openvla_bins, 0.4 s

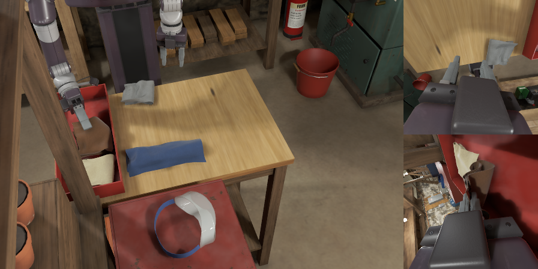R -381 -27 1387, 46 87 -16, -22 29 93, 6. L -100 -254 1453, -2 72 69, -99 -8 6, 50. Base. Camera 1874, -3 -68 -74

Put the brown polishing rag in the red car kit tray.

124 125 156 144 140 152 10 128 128 128 128 128 128 134 128 128 128
